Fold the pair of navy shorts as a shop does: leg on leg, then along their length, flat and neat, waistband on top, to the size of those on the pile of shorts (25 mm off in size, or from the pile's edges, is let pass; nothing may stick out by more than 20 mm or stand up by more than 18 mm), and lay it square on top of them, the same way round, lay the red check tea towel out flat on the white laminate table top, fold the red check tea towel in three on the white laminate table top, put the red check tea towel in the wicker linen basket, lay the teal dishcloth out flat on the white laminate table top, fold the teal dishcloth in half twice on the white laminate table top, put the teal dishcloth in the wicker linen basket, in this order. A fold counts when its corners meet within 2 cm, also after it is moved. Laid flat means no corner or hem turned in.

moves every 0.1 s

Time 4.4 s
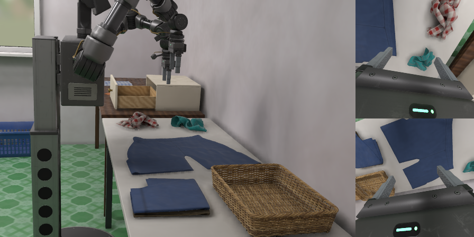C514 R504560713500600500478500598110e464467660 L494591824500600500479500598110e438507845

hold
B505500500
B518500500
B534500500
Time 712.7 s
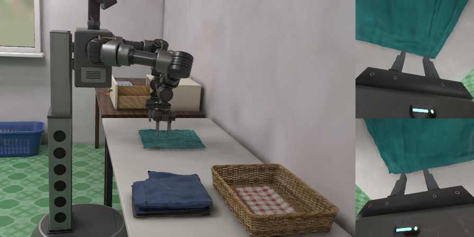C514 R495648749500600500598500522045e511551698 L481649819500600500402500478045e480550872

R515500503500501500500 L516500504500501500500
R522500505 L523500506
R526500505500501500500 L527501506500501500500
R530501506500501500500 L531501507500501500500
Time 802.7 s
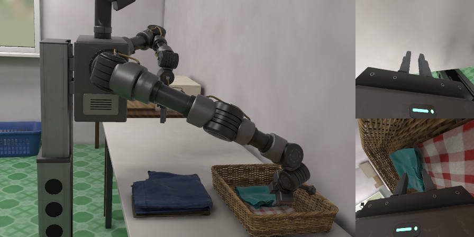C514 R601654591496570572505572430036e543573544 L494623721500600500484500401021e477527772

hold
hold
R499500500
hold
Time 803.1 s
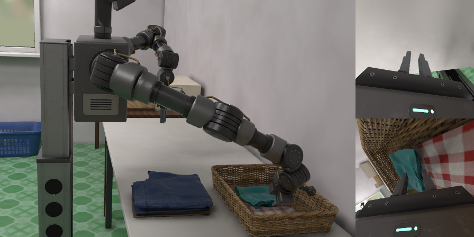C514 R602655591496570572505572430036e543574544 L494623721500600500484500401021e477527772

hold
R500491500498500500500
R499482500495500500500
R499479500492499499500
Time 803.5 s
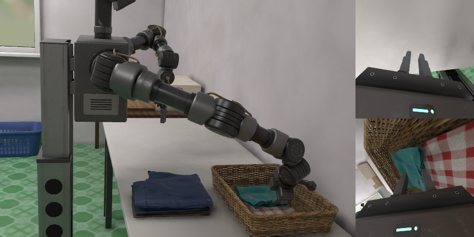C514 R601650591496573568505568427036e543570541 L495623721500600500484500401021e477527772

R498485501490498499500
R497489507489496499500
R495491513487495498500
R494492518486494498500
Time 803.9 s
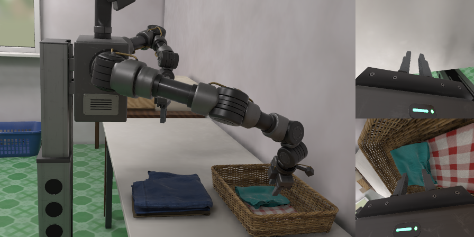C514 R600645594494584554511554417036e545561542 L495623721500600500484500401021e477527772

R493494522486494498500
R492496525486494498500
R491498526485495498500
R492500527485496497500
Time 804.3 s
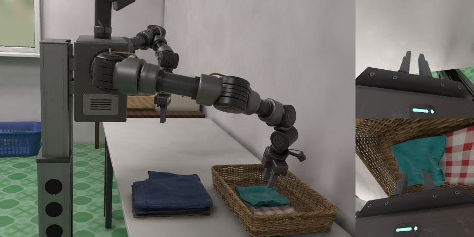C514 R597644605493594535519535408036e548554553 L494623721500600500484500401021e477527772

R492502526485498497500
R492505525486499497500
R492507526486500497500
R492508526487500497500
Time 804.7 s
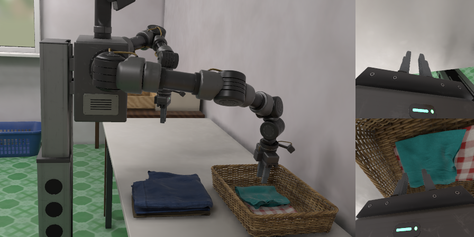C514 R593646616497599514521515403036e549553571 L494623720500600500484500401021e477527772

R493509524488500497500
R493509522490500498500
R494508518492500498500
R496505510495500498500
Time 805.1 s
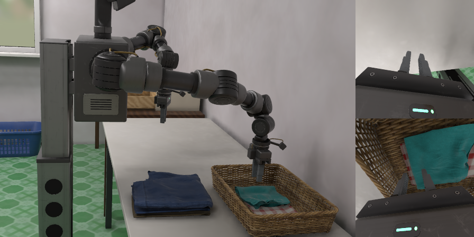C514 R591650624499600502522502402036e546555589 L494623721500600500484500401021e477527772

R499502503498500499500
R501500499
hold
hold
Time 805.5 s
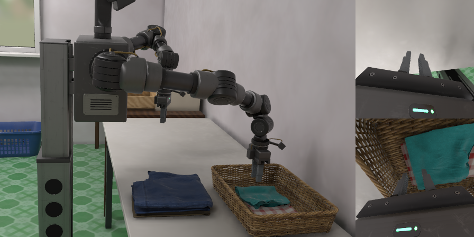C514 R591650625500600500521500402036e545556591 L495623720500600500484500401021e477527772

R499503500501500500500
R498507500503500500497
R497512499504500499500
R498516499505500498500
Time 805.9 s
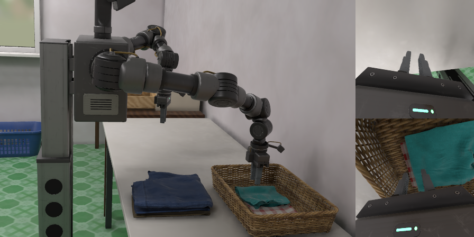C514 R590653625501600503521503402033e546557588 L494623721500600500484500401021e477527772

R498518500504500499500
R499517500503500500500
R500513501
R500509500500500500497
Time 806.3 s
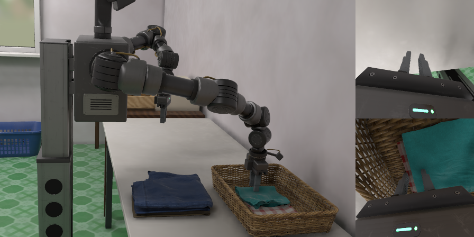C514 R590660625501600508522507403033e545562585 L494623721500600500484500401021e477527772

R500505499
R500502498501500500495
R501501497
R501501498501500500496
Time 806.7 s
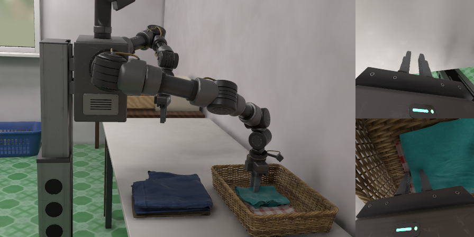C514 R590661624502600508522508403022e545563585 L494623720500600500484500401021e477527772

R500501497
R500501498501500500495
R501501497
R500501497500500500495
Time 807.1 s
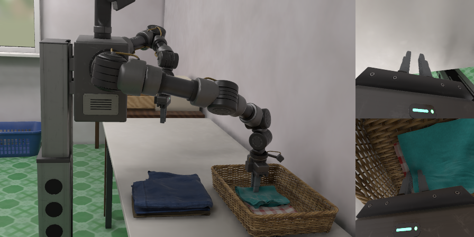C514 R590661623502600509522509403012e546563583 L494623721500600500484500401021e477527772

R500501497
R500501498500500500496
R501501498
R501501497
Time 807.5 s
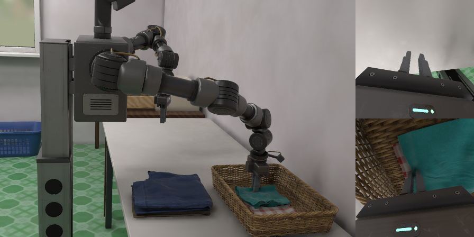C514 R591661622502600509522508403008e546563582 L494623721500600500484500401021e477527772

hold
hold
R500501499500500500497
hold
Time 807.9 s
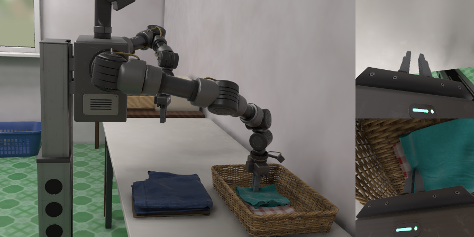C514 R591661622502600509522509403005e546563582 L494623721500600500484500401021e477527772

hold
hold
R500499499499500500500
R500497499
R500495499498500500500
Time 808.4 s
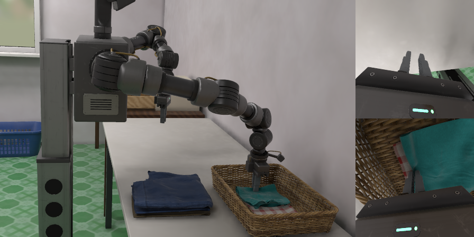C514 R590661622502600508522508403005e546562582 L494623721500600500484500401021e477527772

R500494500
R500495501
R500496502499500499500
R500497504
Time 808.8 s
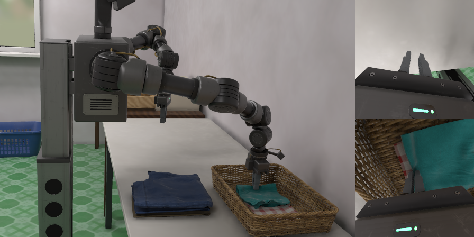C514 R591658622503600506522506403005e546561583 L494623721500600500484500401021e477527772

R500498506500500499500
R500499508501500499500
R501499509
R501499508502500500500
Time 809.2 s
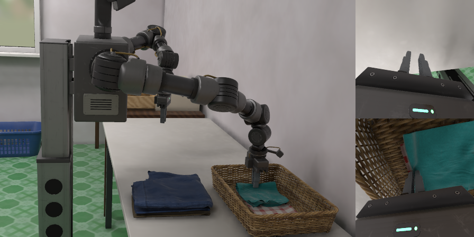C514 R591658626503600507522506403005e546561585 L494623721500600500484500401021e477527772

R501500507
R501500507501500499500
R501500507501500499500
R501499507
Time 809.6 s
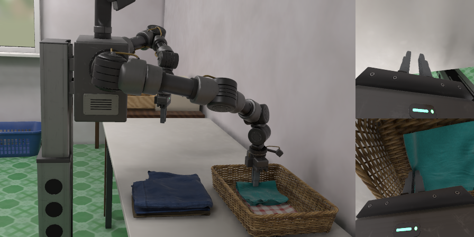C514 R591658629504599509522508403005e545561587 L494623721500600500484500401021e477527772

R501500506
R500500505501500499500
R500500504
R501499502
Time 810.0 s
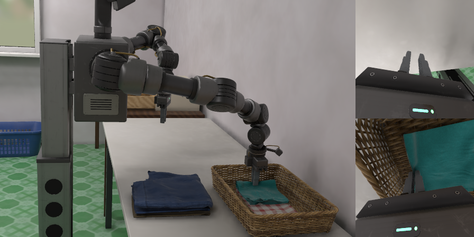C514 R592658631505599510522509403005e545562588 L494623721500600500484500401021e477527772

R500500501
hold
hold
R500500500500500500510
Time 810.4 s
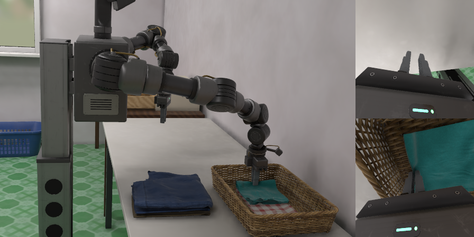C514 R592658631505599510522509403005e545562589 L494623721500600500484500401021e477527772

R500500500501500500511
hold
R500499499501500501507
R500498499501500501500
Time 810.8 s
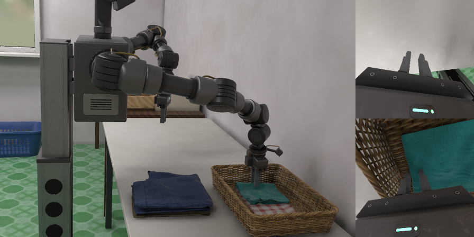C514 R592658631505599511522510403023e545562588 L494623721500600500484500401021e477527772

R500496499502500500506
R500494499
R501491497501500500503
R500485496501500501500e504485490
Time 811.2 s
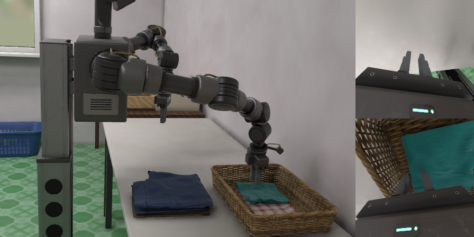C514 R592656631505599513522512403032e546560585 L494623720500600500484500401021e477527772

R500479493501500501503
R499477492
R499479490501501500500
R499486490502506501500
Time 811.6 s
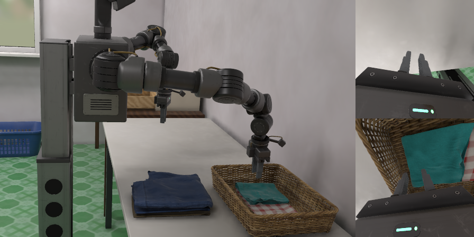C514 R592646627504599515520514403035e548552577 L494623721500600500484500401021e477527772

R499493489502512502500
R498497490502516502500
R498498490502518502503
R498497488502518502500
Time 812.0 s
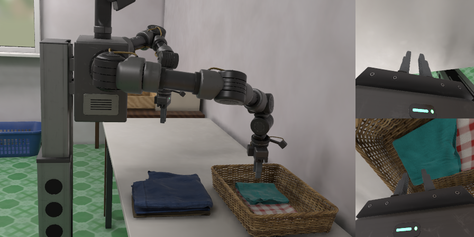C514 R591644622505598517496517402036e549552569 L494623721500600500484500401021e477527772

R498497487503519502500
R498498488503519502500
R498499488502519502500
R497499488502518503500
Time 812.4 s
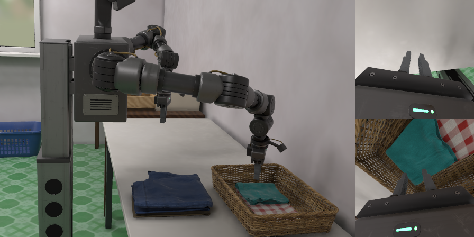C514 R590643617507598519469520407038e549553560 L494623720500600500484500401021e477527772

R497499487503519503500
R497499487503519502500
R497499487502519502500
R497499487502519502500
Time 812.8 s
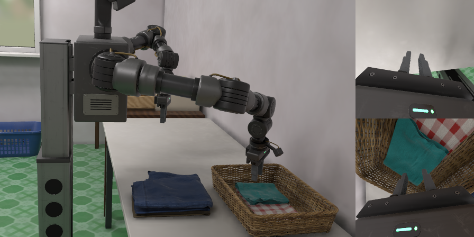C514 R589643611510598520443522421038e548555552 L494623720500600500484500401021e477527772

R497499487502519502503
R497499487502519502500
R497500487503519502500
R497501488503518503500e496502484
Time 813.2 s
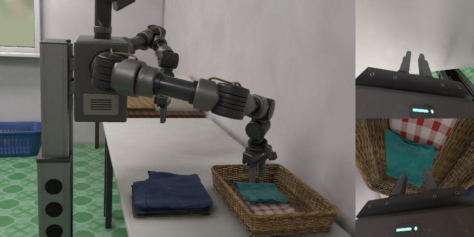C514 R587643607512597520425523438041e546557544 L494623721500600500484500401021e477527772

R497500488504518503500
R497500489504518504500
R496501489505517504500
R496501490506517504500
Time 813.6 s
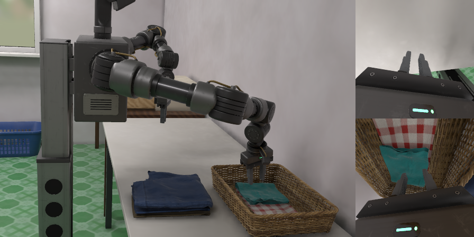C514 R586643601513596524409521465041e544559537 L494623721500600500484500401021e477527772

R496502489506517504500
R497502489505517504500
R497503489505517504500
R497503490505517503500
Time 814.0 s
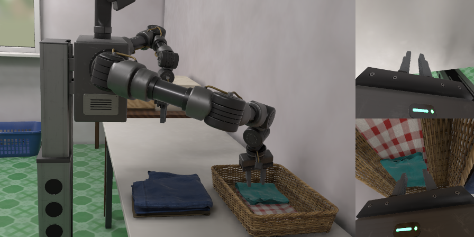C514 R584644597515595528402518491041e541562530 L494623721500600500484500401021e477527772

R496503490505516503500
R497503490505516503500
R497504490505516504500
R497504491505515504500
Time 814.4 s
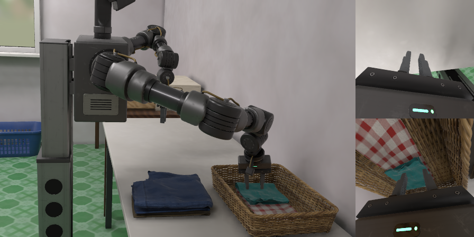C514 R583646592517594531402513515041e537566523 L494623720500600500484500401021e477527772

R497504491505515503500
R497504491505514503500
R497504490505514503500
R497504491505514503500e492503488
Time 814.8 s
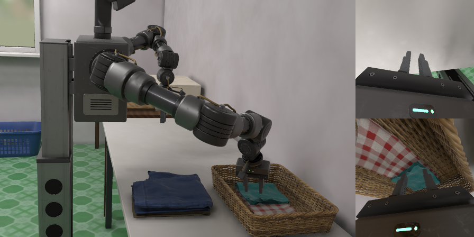C514 R582647589519592534406507534041e534569517 L494623721500600500484500401021e477527772

R497505492504514503500
R498504492504513503500
R498504493504511502500
R498503496502507501500
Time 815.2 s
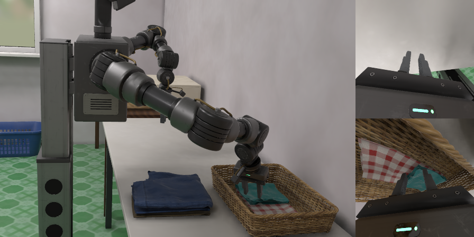C514 R581649585523591536415500553041e530570513 L494623721500600500484500401021e477527772

hold
hold
R500500500
R501500500500500500497
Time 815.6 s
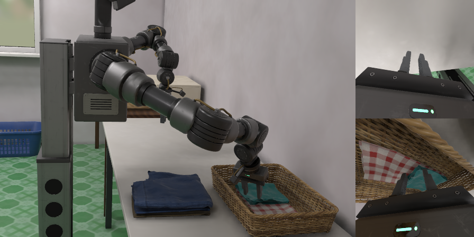C514 R581649585523591535416500554041e530571513 L494623721500600500484500401021e477527772

R504500501500497499500
R509499503499494498494
R513500505498492497500
R516500507498490496496
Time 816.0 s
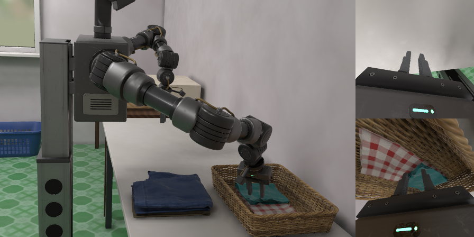C514 R585649587523591536411504546030e532570515 L494623720500600500484500401021e477527772

R518500508498488496500
R520500508498487495495
R520501508497486495500
R521500508497486495495
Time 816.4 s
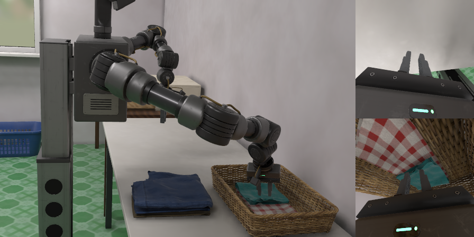C514 R594650590521590537404512527020e536569522 L494623720500600500484500401021e477527772

R522500509497486495500
R522501509497486494496
R522500508498486494500
R520500507498487495496
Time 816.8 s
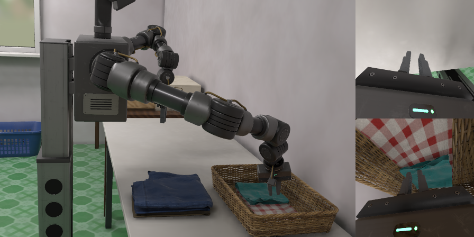C514 R602650593521590538402519509016e541568532 L494623721500600500484500401021e477527772

R519500507498488495500
R516501507497489496500
R513501506498491497500
R511500504499493497500
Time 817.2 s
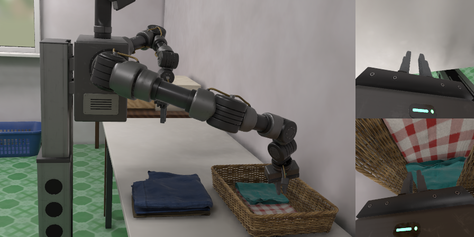C514 R610650596520590538404525490012e544566542 L494623721500600500484500401021e477527772

R506500502
R502500500499499499503
hold
hold
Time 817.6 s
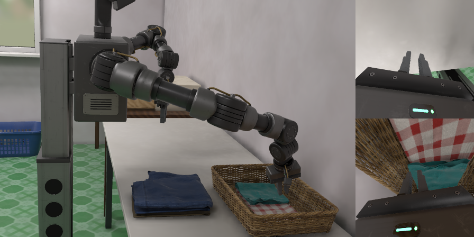C514 R611650596520590538404526488015e545566544 L494623720500600500484500401021e477527772

R499499501500501500495
hold
R500500500
hold
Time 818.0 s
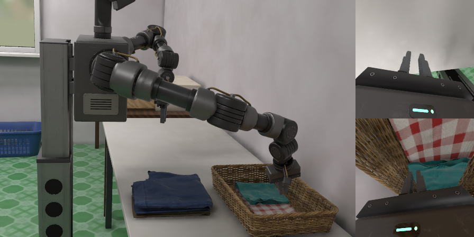C514 R611650597520590538404526489010e545566544 L494623721500600500484500401021e477527772

hold
R498494499499498501505 L500500500500500500503
R496487497498497501512 L500500500500500500506
R494482496497496500500
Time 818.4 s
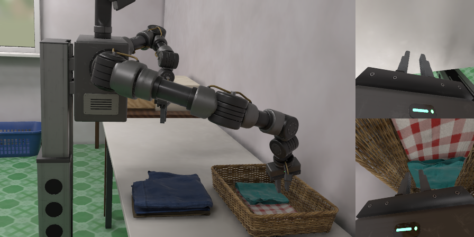C514 R610648596519591537404525486022e545564543 L495623721500600500484500401027e477527772

R493480495496496500508 L499500500500500500505
R492478494495495500500e502479493
R491477493495495500510 L500500500500500500506
R490476491494494501500
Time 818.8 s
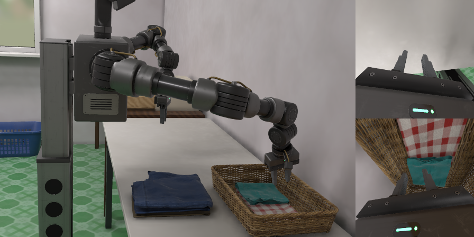C514 R606638593516594531406524477040e545556539 L494623721500600500484500401038e477527772

R488475490494494501511 L500499500500500500506
R487475489493493501500
R486477487493493501506 L500500500500500500507
R485477486494492501500
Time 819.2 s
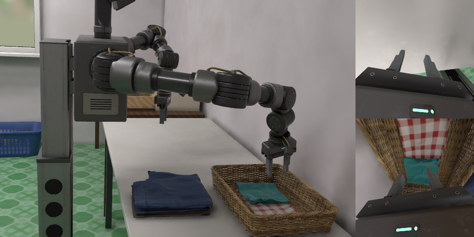C514 R600627588512596523408520465057e545548536 L494623721500600500484500401051e477527772

R484477483494492502507 L500500500500500500507
R482477480494492502500e495477487
R481477477494491502507e494472487 L500499499500500500507
R480477474494491502500e492467486 L499500500
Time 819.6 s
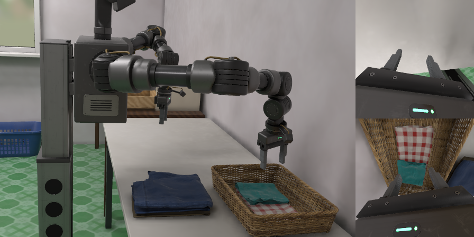C514 R593617579508598516413515452071e543538530 L495623720500600500484500401065e477527772

R479477473494492503508e491469486 L500500500500500500507
R477480470493492503500e488471483
R477482470493491502507e488473485 L500499500500500500508
R477484471494491502500e487474485
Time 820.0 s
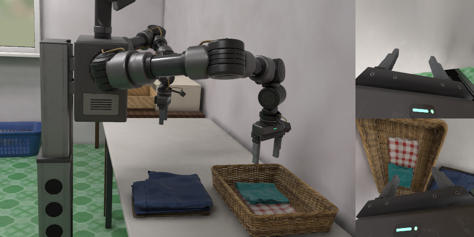C514 R583609567503600507420507441086e538525523 L494623721500600500484499401080e477527772

R477486471494492503506e487478486 L500500500500500500506
R477489473495492502500e487485484
R477493475495492502505 L500500500500500500507
R477494477497493501500
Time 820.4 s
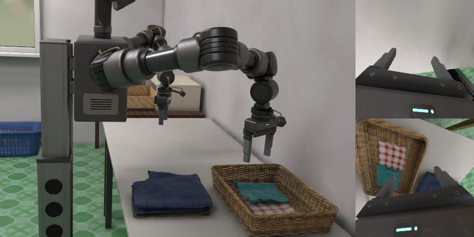C514 R573605556500600500427500431097e532519516 L495623721500600499484499401093e477527772

R477495478499494501504 L500500500500500499505
R477496479500494500500
R478497481500495500504 L499500499500500500505
R479497483500495500500e483495482
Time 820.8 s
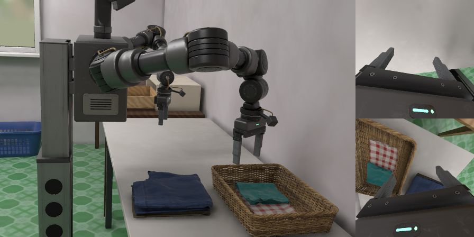C514 R564603548500600500432500426105e524519505 L494623720500600499484500401103e477527772

R480498484500495501503e483491485 L500500500500500500504
R481498485500496501500e484495485
R482499487500497500500 L500500501500500500503
R485499489500497500500
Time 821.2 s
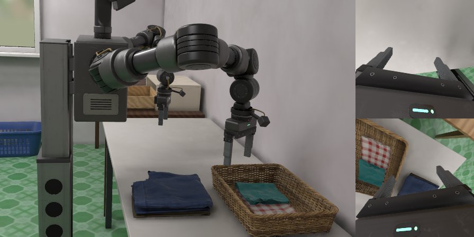C514 R555603542500600500438500422108e517517498 L494623721500600499484499401110e477527772

R488500491500497500500
R493500495
L500500500
hold
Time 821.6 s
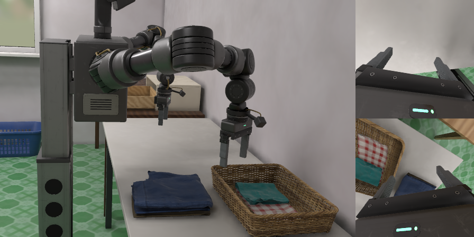C514 R553603540500600500439500421108e514518495 L494623721500600499484499401110e477527772

R500500500
hold
hold
hold
hold
